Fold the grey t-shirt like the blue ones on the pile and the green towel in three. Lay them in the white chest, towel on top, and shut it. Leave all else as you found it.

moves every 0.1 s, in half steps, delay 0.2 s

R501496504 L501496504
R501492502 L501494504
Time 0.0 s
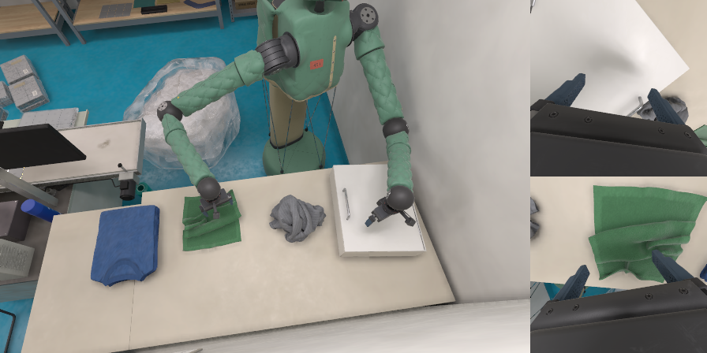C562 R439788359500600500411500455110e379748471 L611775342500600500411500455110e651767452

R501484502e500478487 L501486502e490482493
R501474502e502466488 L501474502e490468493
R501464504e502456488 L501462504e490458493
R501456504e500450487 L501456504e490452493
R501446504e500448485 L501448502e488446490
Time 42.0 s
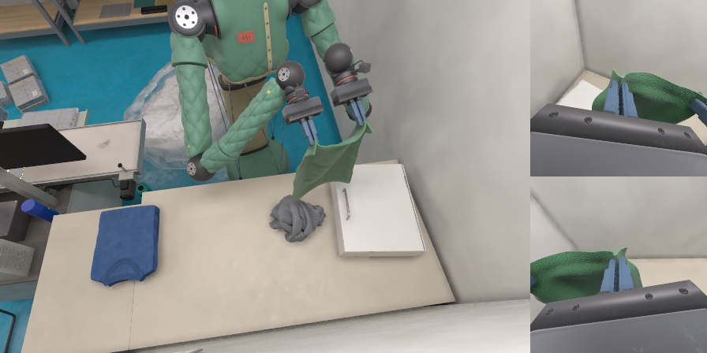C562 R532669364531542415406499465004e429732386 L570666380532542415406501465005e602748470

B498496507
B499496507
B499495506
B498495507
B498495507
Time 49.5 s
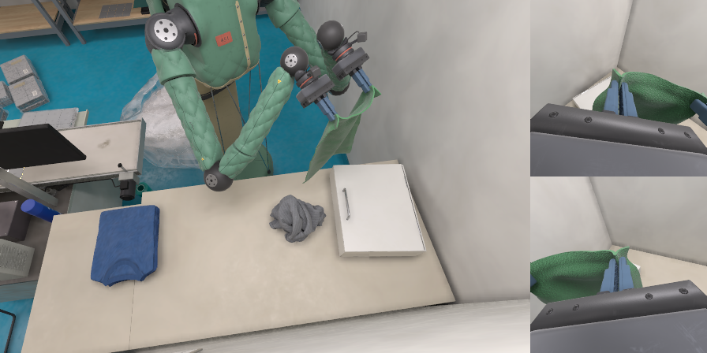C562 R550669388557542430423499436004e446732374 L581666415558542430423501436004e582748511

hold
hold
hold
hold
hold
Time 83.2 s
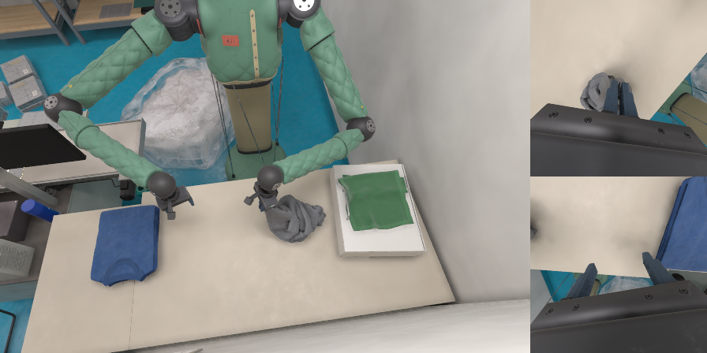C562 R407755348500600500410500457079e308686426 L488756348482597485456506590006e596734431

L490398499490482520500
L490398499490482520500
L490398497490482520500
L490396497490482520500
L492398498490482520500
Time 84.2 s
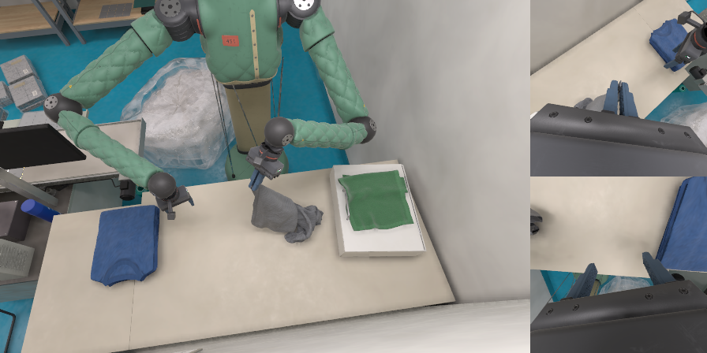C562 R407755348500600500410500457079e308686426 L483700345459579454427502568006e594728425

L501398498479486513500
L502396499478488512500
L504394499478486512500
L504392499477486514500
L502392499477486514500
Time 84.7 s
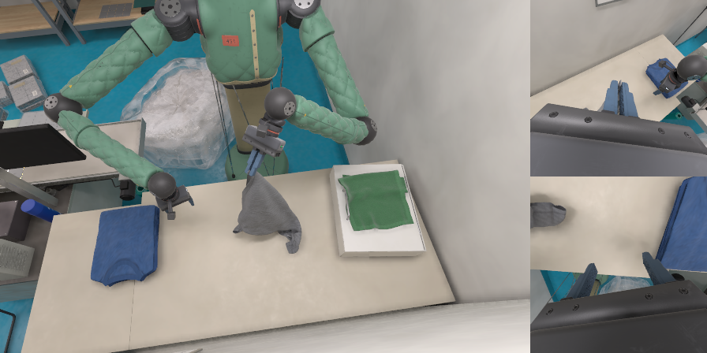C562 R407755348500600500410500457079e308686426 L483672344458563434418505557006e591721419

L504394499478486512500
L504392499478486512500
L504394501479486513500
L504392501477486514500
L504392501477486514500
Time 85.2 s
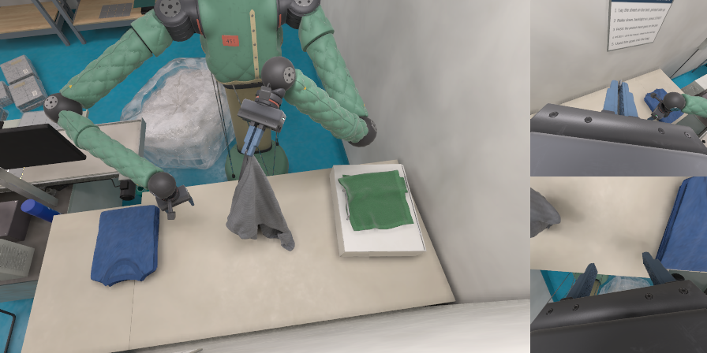C562 R407755348500600500410500457079e308686426 L483644343462542418411506545006e586712411

L506392502477486514500
L506394502478486512500
L506398502479486513500
L507412504482488511500
L505434504485492508500
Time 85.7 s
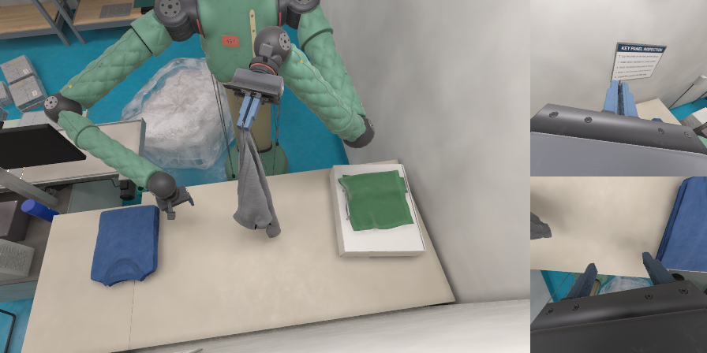C562 R407755348500600500410500457079e308686426 L484615342470520407405503531006e578700402

L505464504
hold
hold
hold
hold
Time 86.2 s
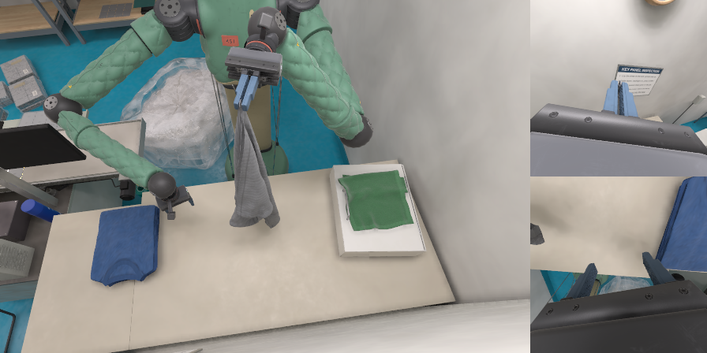C562 R407755348500600500410500457079e308686426 L484601342475509404403500525006e575694399

hold
L501496504
L500496506
hold
hold
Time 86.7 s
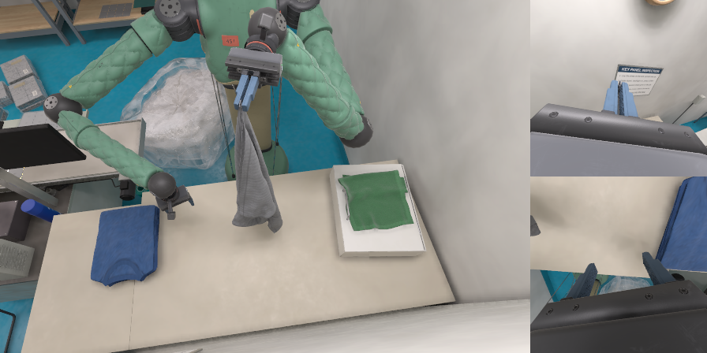C562 R407755348500600500410500457079e308686426 L484601342475509404403500525006e575694399

hold
hold
hold
hold
hold
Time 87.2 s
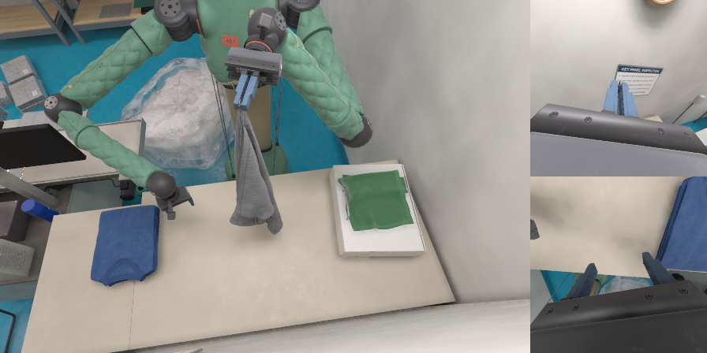C562 R407755348500600500410500457079e308686426 L484601342475509404403500525006e574694399

hold
hold
hold
hold
hold
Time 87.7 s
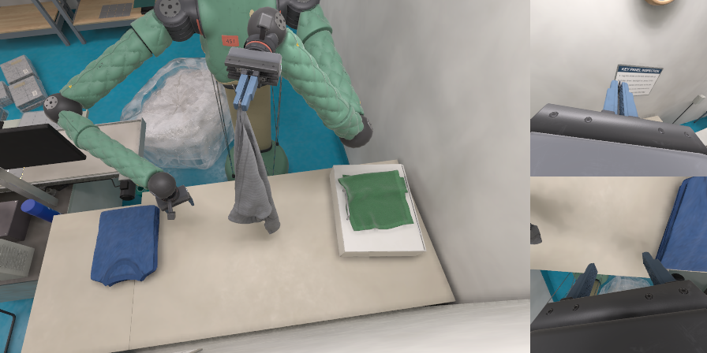C562 R407755348500600500410500457079e308686426 L484601342475509404403500525006e574694399

hold
hold
hold
hold
hold
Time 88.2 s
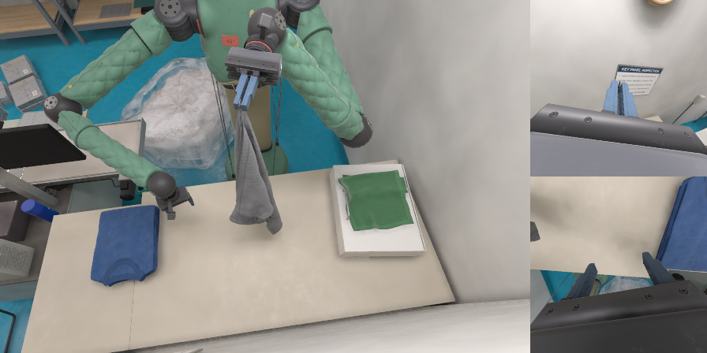C562 R407755348500600500410500457079e308686426 L484601342475509404403500525006e574694399

hold
hold
hold
hold
hold
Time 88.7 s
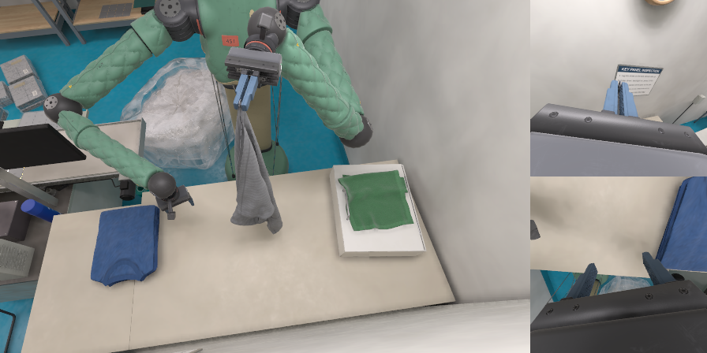C562 R407755348500600500410500457079e308686426 L484601342475509404403500525006e574694399

hold
hold
hold
hold
R508502507493500496480 L503492503
R518510510483498493500e498506506 L503488503498500501500
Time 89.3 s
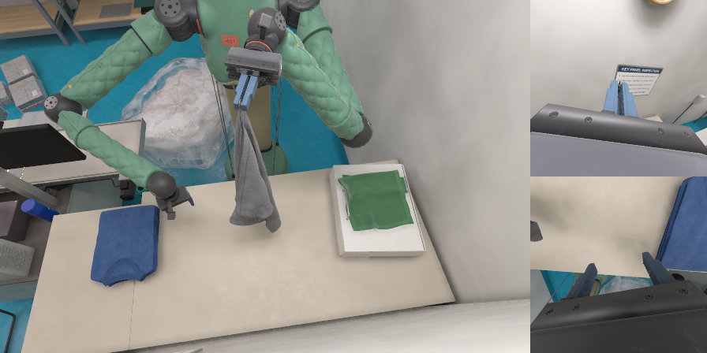C562 R407755348500600500410500457079e308686426 L484601342475509404403500525006e574694399

R523518513476498489500 L501482504
R530520518471496485500 L503478503498500501500
R531522520469496484500 L503478503
R532522518467498484500 L501480502498500501500
R535522517469496484500 L502478501
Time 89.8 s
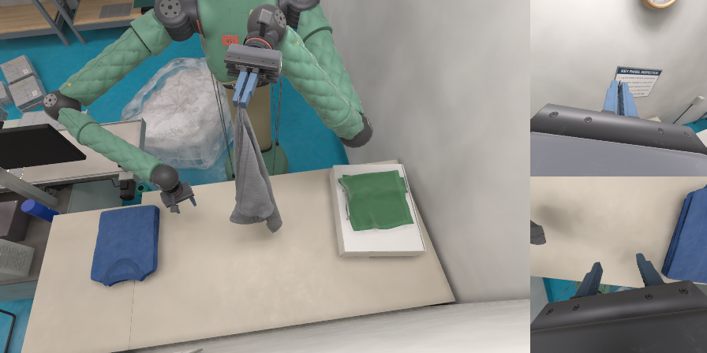C562 R412759351509598484410501456059e304687431 L484598342475507404403500525006e574692398

R532522518469496484500 L504478501496498501500
R532522518467496484500 L504478501
R532520518469496484500 L503480503
R533520521470496482500 L503478503498500501500
R531518520468498482500 L503478503e501494498
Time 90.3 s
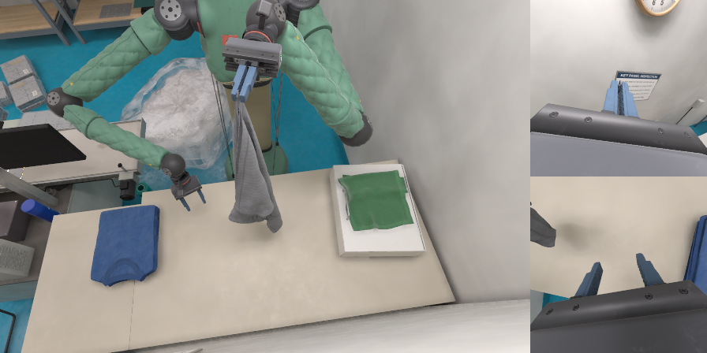C562 R420766355524587457412500453059e300694441 L484593341475505403403500525006e573689397

R533516521467498484500 L501478502498500501500
R536516519469498484500e508548523 L503478503
R536514517469500486500e512556522 L503480503498500499500
R536512517467504486500e519570527 L503482503
R542512519467506486500 L503484503498500501500
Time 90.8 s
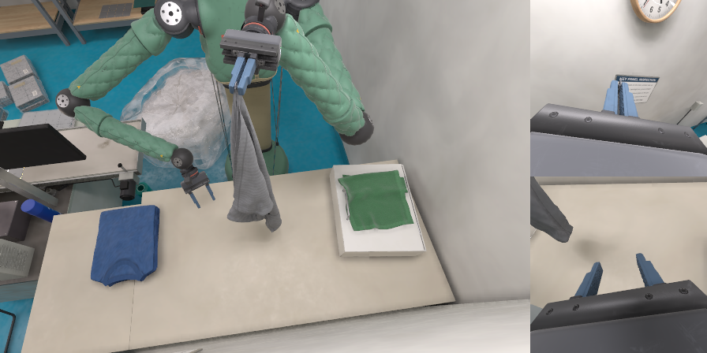C562 R429772360538566435413500450059e299704450 L484588341475503403403500525006e572686396

R543508517467506486500 L503482503
R541506517467506486500 L503482503498500501500
R540508521467508486500 L503482505
R540506521467508486500 L503482505
R540506521467506486500e548582540 L503482505498500499500
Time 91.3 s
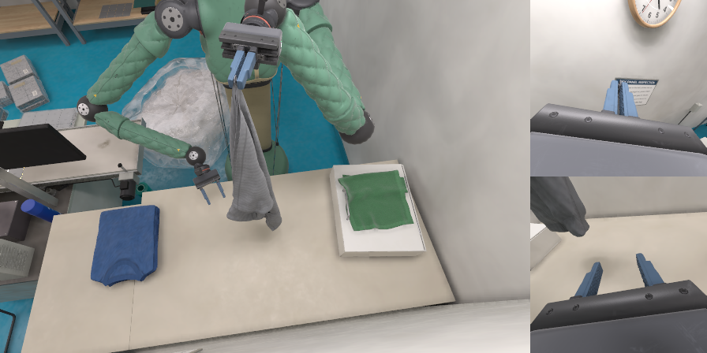C562 R440776364542538417411498454059e305726460 L484584341475502403403500525006e572683395

R540508521469506486500 L503482503
R540506521469508486500 L503484503498500501500
R540506521467508486500 L503484503
R540506521469506486500 L503484503
R531504520474504488500 L503486505498500499500
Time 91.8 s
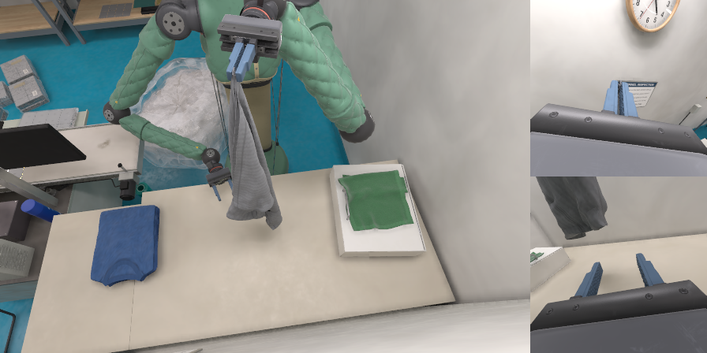C562 R450778370539506408408499461059e318748473 L484580341475501403403500525006e571680394

R524502516480504492500 L503488505
R514500509489502496500
R505498504496500499500 L501494504
hold
hold
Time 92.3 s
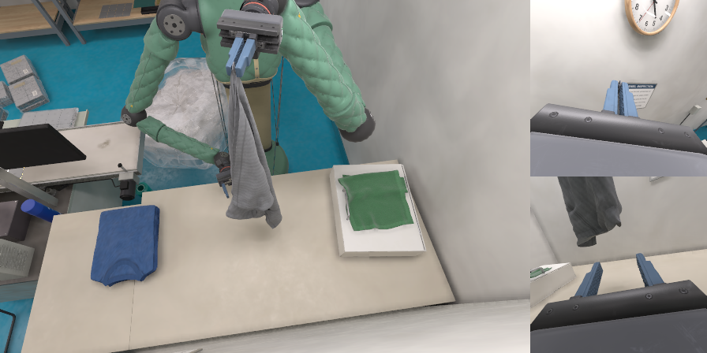C562 R458780374534483408406500465059e329760479 L484578341475500403403500525006e570679394

hold
hold
L507496504
R502498499 L507496504
hold
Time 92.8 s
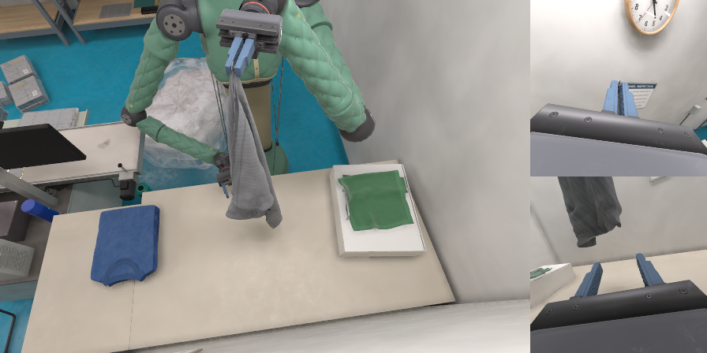C562 R457780374535483408406500465059e329760479 L484578341475500403403500525006e570678394

hold
hold
hold
hold
hold
hold
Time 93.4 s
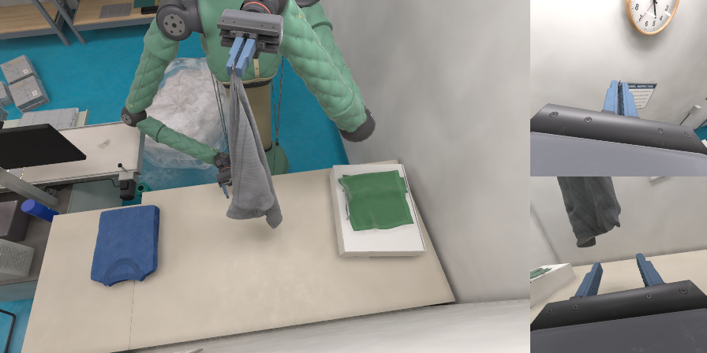C562 R457780373535483408406500465059e329760478 L484578341475500403403500525006e570678394

R504492499494506505490 L505490506
R506486494487510509500e523512486 L503486505
R507480490482514511500e530518484 L503480503
R507476485479518514500e538524486 L503478503
R509474486476520516500e542526486 L503476503
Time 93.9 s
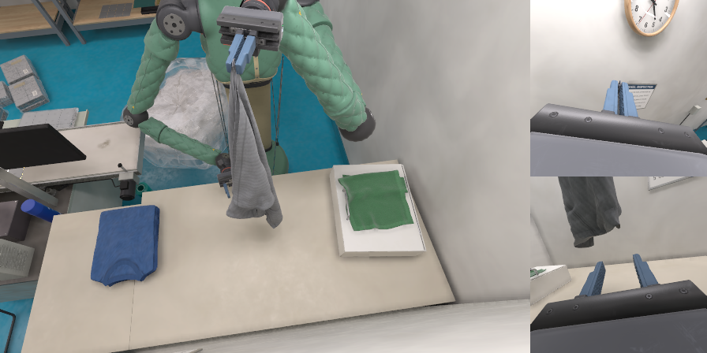C562 R458778372531478407405494470049e331761478 L484576341475500403403500525006e570677394

R509474486476520516500e543524484 L503474505
R509474486476520516500e543522484 L503474505
R510474486476520516500e543522482 L503474505
R510474488476520516500e542518479 L503476505
R510474488476520516500e541518477 L503476505499500502500
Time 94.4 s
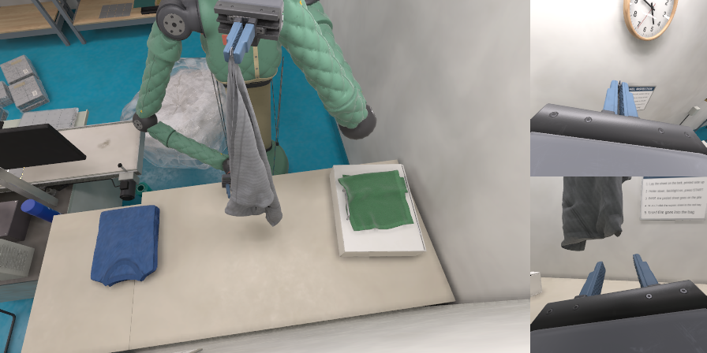C562 R460772367518461410403475492049e340767475 L484570341475500403403500525006e569672392

R509474486476520516500 L505474506
R510476488476520516500 L505474504
R510474488476520516500 L503474503
R512474489476520516500 L503476505
R510472488476520516500 L503476505
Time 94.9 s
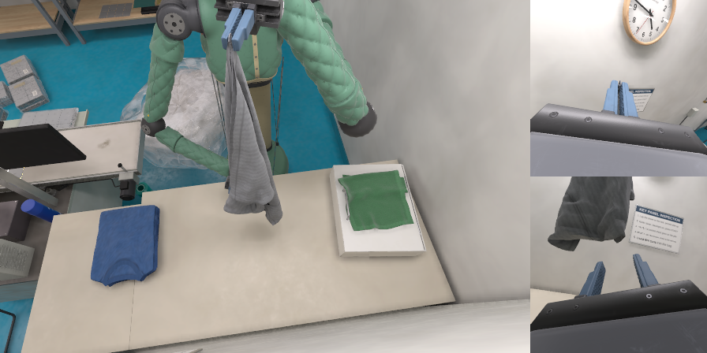C562 R462766363508443418409462517049e350771471 L484564341475500403403500525006e567668391

R512474489476520516500 L503474505
R510476488476520516500 L503476505
R512474489476520516500 L503476505
R511474491478520516500 L503476505
R511476491478520516500 L503474505
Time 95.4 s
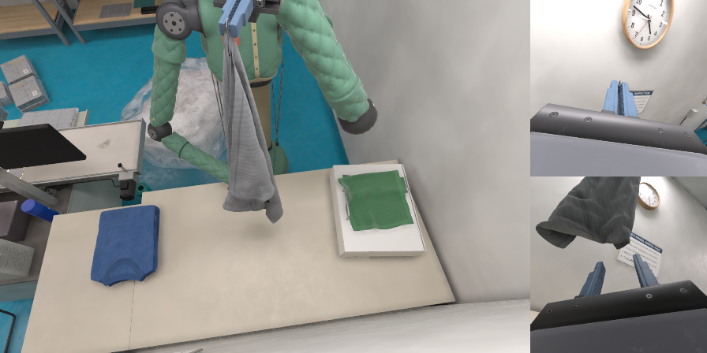C562 R465759359503427432421456543049e359773465 L484559341475500403403500525006e566663391

R512474489476520518500 L503474505
R513474491476520518500 L503476505
R514476490476520516500 L503476505
R514476490476520516500 L503474505
R513476491476520516500 L503474505e504486501
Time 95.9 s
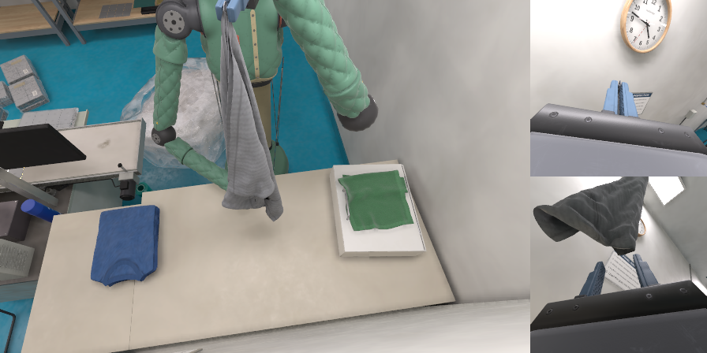C562 R468753356504414449439457567049e365773457 L484553341475500403403500525006e564658390

R513476491476518516500 L503476505e502490501
R513476491476520516500 L505474506
R514476490476520518500 L502474507
R514478490476520518500 L503476505
R514476490476520516500 L501476504
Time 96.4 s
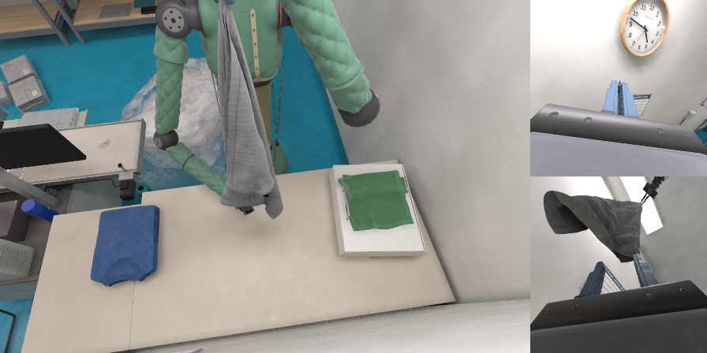C562 R471748353510406468459467585049e370770449 L484547341475500403403500525006e564652390

R516478490476520516500 L501474504
R516478490476520516500 L503474505
R516478490476520516500 L503474505
R513480491478518516500e506472452 L503476505
R511482493481516513500e497464447 L502480507
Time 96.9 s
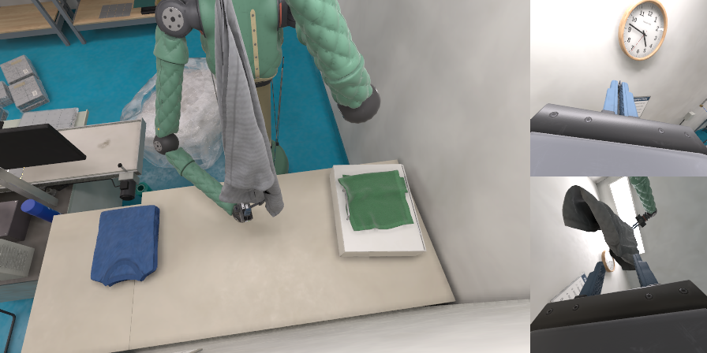C562 R475743349520403488481484597049e373766440 L484541341475500403403500525006e562647390

R508486494486512510500e502472459 L500484506
R506492500492506506500 L501490504
R503494503
hold
hold
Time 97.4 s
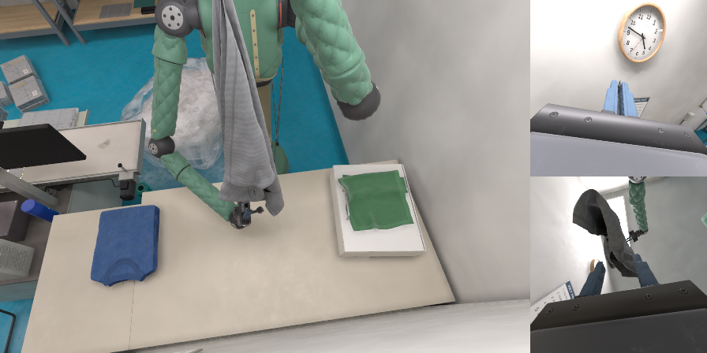C562 R477740347528404498493495600049e371760432 L484538341475500403403500525006e561644390

hold
L503496503
hold
hold
hold
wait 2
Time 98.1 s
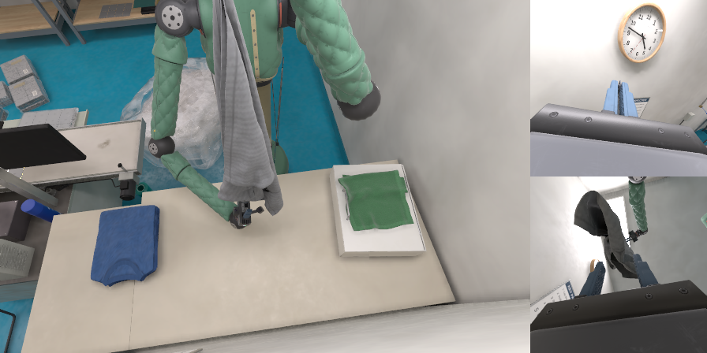C562 R477740347528404498492495600049e371760432 L484538341475500403403500525006e561644390

R506484502
R511468499
R513452498
R515442498
R517438499
R517440499
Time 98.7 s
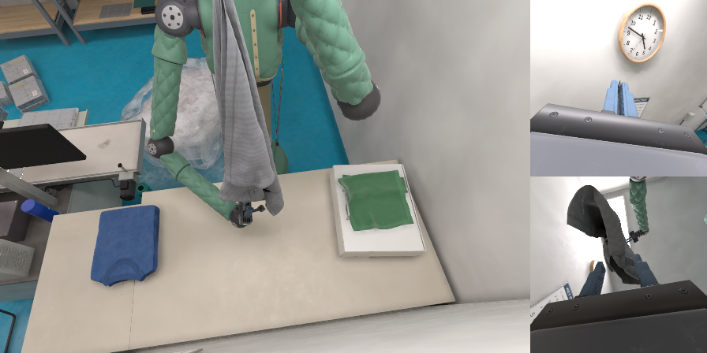C562 R479732346528404498492495600049e371759431 L484538341475500403403500525006e561644390

R515450498
R513462500
R506480502
hold
hold
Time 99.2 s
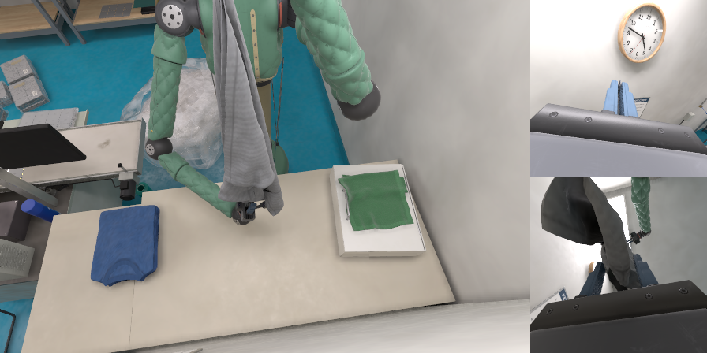C562 R483720345528404498492495600049e370756427 L484538341475500403403500525006e561644390

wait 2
R503498503500498500460
R503498503500498500460
R501496502500500500460
hold
R501496504499500502473
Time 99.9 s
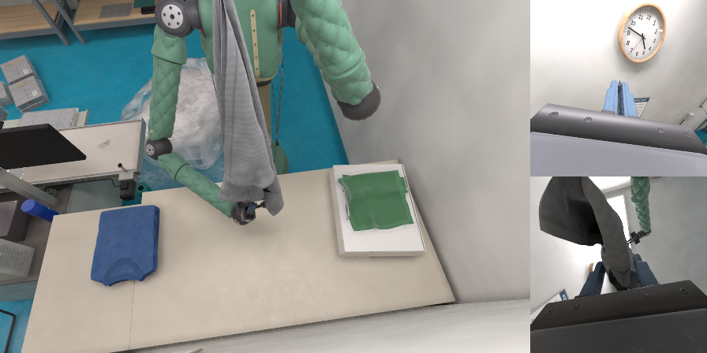C562 R483720345528404498491495600049e370756427 L484538341475500403403500525006e561644390

hold
R503498503500500500500
R503498503
hold
hold
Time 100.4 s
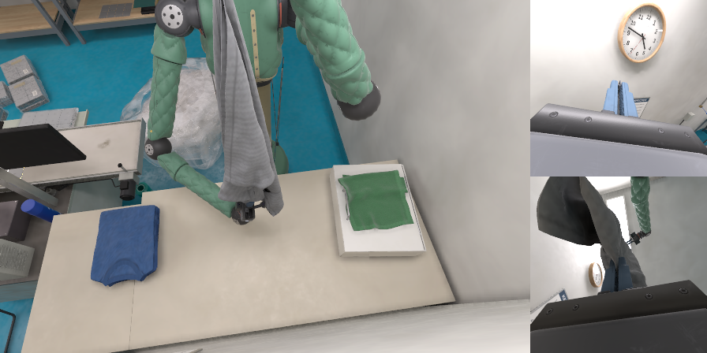C562 R482719346529404498492495600002e370756427 L484538341475500403403500525006e561644390

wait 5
R498490501507496498500 L510506495
R491482501512490493500 L515520484
R485474500519486491500 L523532474
R483468501524482491500 L527538466
R483466501524480489500 L528540463
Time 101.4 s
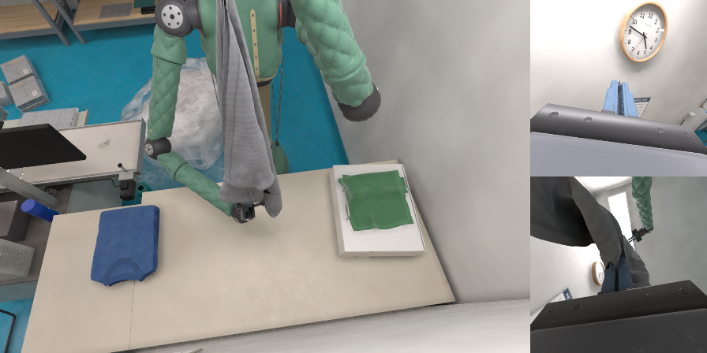C562 R481718345527404494488491599002e369756428 L485540339475500403403500525006e563646390

R481466500524480489500 L528542465
R481466500526482489500 L528544465
R481468500526482489500 L528542465
R481468500526480489500 L528542463
R483468501526480489500 L528542463
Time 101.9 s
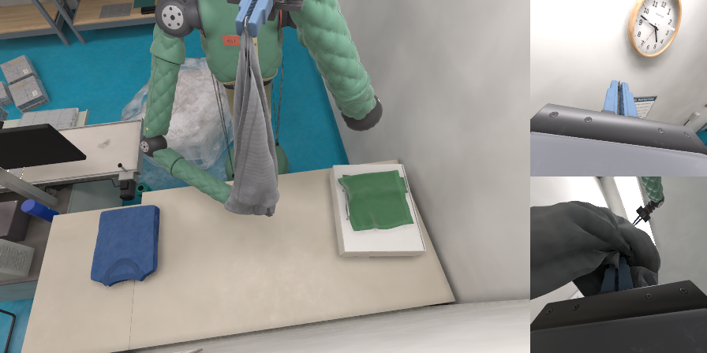C562 R476710345520405475469470590002e362757432 L492552328475500403403500525006e568659391

R483468501524482489500e491506514 L528540465
R484468499524482489500 L528540463
R483470501524480489500 L529542461
R483470501527480487500 L528542463500502500500e521542513
R483470501527480487500 L526542464
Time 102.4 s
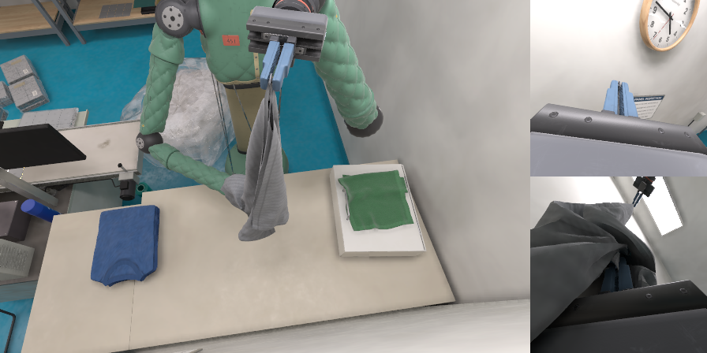C562 R471701344517412456450454574002e356758437 L500565317475500403403500525006e574671394

R483468501524480489500 L528542465
R485470502524482491500 L528542463
R485470502524482489500 L526540462
R485470502526480489500 L526544464
R485468502526480489500 L527548466
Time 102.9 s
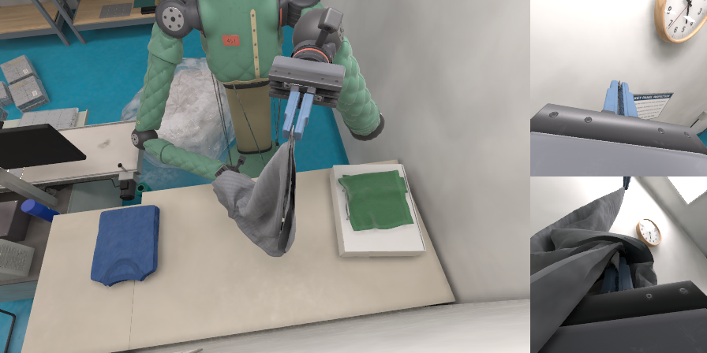C562 R466694343518423438433445550002e350757442 L507577305474500403403500526006e579681397

R487464500525484487500 L523558472501500498500
R492460500524488482500 L519564479502500499500
R494458498527492481500e515500484 L518576482504498499500
R497456497527494481500 L515584486504498499500
R497454497527494479500 L512590489504500499500
